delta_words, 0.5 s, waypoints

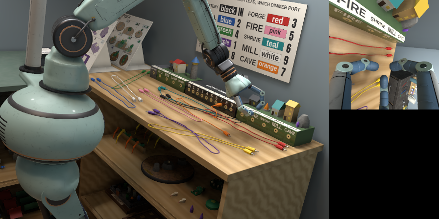R 373 444 1279, 64 71 -30, 23 -55 -80, 27, tips 0 -21 133, 19 10 133, -19 11 133. Base. Camera 539, 4 34 94, 99 -11 0

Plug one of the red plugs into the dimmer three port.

R right 60 down 36 near 72 tipaway 15 cw 14 tipleft 3 open 1i500500500m500500500 B500500500
